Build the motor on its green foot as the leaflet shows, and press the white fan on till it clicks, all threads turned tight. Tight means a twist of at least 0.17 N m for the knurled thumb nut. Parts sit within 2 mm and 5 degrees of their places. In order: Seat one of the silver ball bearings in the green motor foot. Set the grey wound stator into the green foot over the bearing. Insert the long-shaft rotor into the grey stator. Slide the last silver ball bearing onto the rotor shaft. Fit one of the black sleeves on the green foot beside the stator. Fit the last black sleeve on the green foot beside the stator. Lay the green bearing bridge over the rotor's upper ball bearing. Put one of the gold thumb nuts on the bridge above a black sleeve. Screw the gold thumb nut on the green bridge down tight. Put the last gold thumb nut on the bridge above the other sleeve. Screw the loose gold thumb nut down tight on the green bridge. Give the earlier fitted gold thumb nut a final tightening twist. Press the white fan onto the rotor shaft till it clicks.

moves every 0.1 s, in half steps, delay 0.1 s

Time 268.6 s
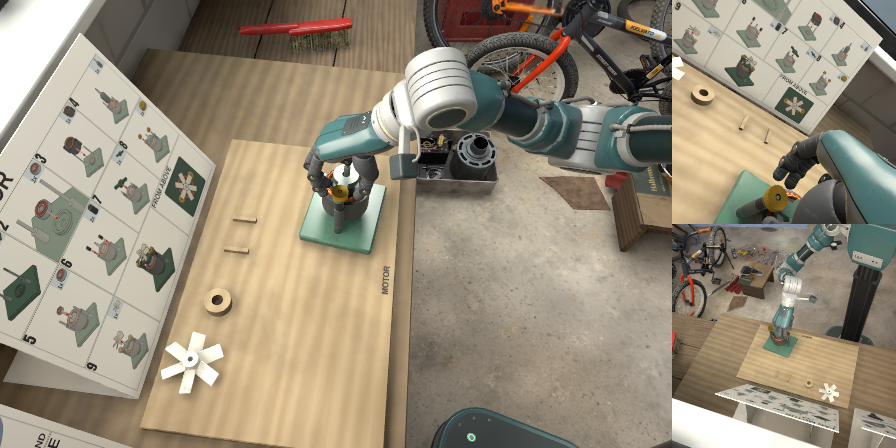C556 R508645366500600500404500528035t515522624i524572625m506571625r490541566l479539559e600638381

R514468548500498500500
R523476573
R525488583
R522510571
R515528550500498500500
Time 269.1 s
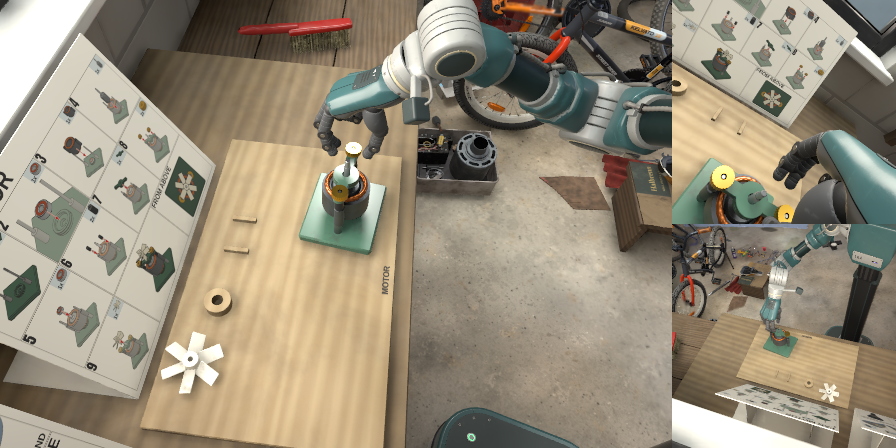C556 R512640382500600500404500528035t515522624i524572625m506571625r490541566l479539559e604633387

R508536525
R505530507
R503518497
hold
hold
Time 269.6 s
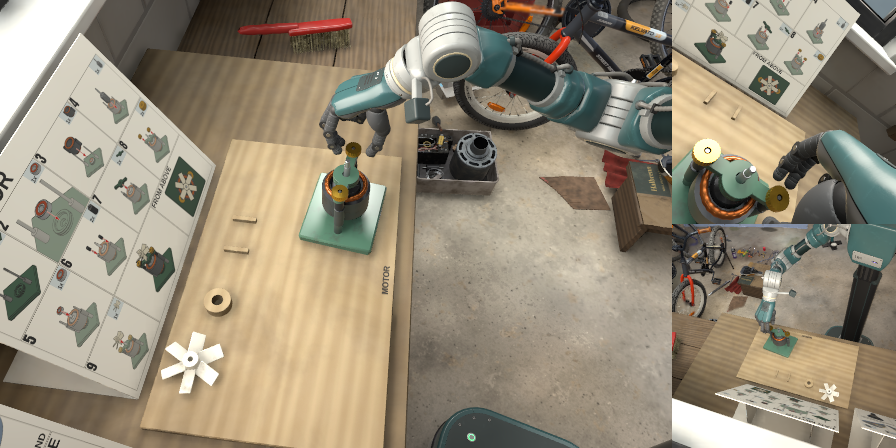C556 R513647387500600500404500527035t515522624i524572625m506571625r490541566l479539559e611633388

hold
R499498498t500505500i500495500m500495500
R499500498
R499500498i500495500
Rt500504500i500495500m500495500
Rt500503500i500495500m500495500
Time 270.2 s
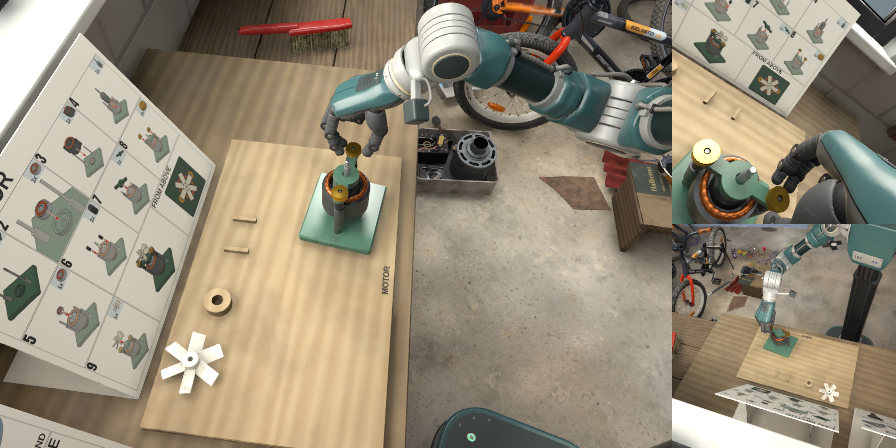C556 R513647387500600500404500527025t515526624i524566625m506566625r490541566l479539559e611633387

Rt500503500i500495500
R500498496500504500500t500504500i500494500m499500500
R500498496500508500500t500504499i499497499m500497499
R501498497500514500500t501515496i498493498m500492497r500500498l500500498
R501498497501518502500t502520493i498491496m500490496r500500497l501500497
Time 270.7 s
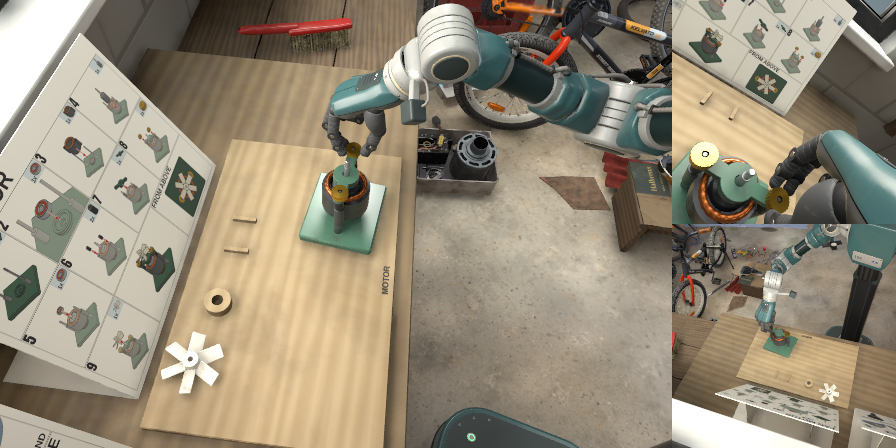C556 R513647387500600500405500530019t515529624i524562626m506563625r490541566l479539559e610634387

R501498497501520502500t502519494
R501498497500518500500t503520494i499490497m499490496r500500497l501501497
R501498497502518499500r500500497
R501498497502516499500t505522492i498489496m499488495l500500498
R501498497500514500500t506525491i497488496m499487495r500500497l500500498
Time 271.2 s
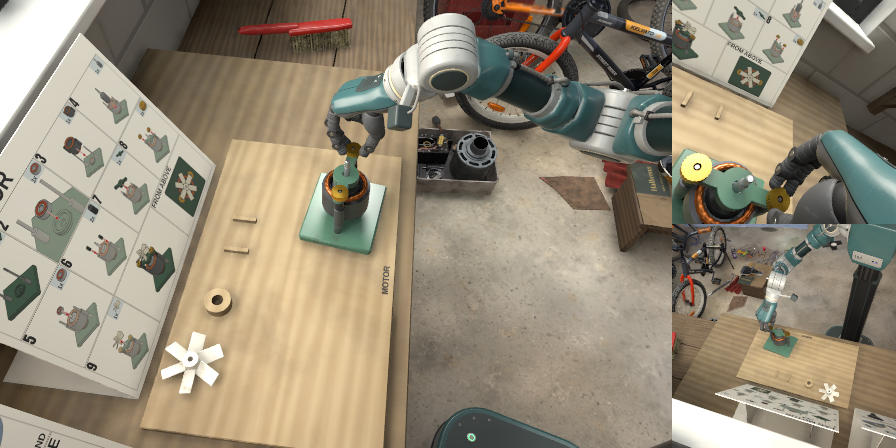C556 R513647386500600500411500545016t513530624i524561625m506563625r490541561l479540555e609636385

R502498499500510500500t507527490i497487495m499485494l500500498
R502498499500510500500r499500497l500501498
R502498499500510500500l500501498
Rt508527489r500501498
R501498497502506499500
